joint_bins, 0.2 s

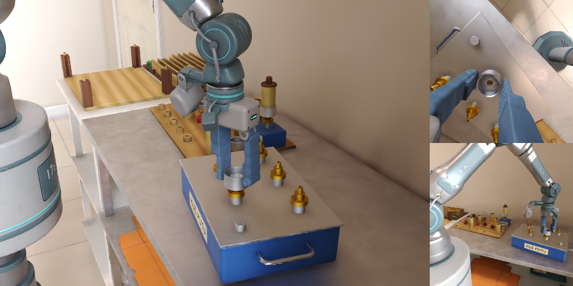R joints 28 39 95 1 46 -73, 554 -271 146, 1 0 -100, -71 71 -1, 45. Torso joints 209. Base. Camera 456 -1042 572, 9 90 -43, 99 -10 -1

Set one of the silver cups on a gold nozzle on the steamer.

128 128 128 128 128 128 169 128 128 128 128
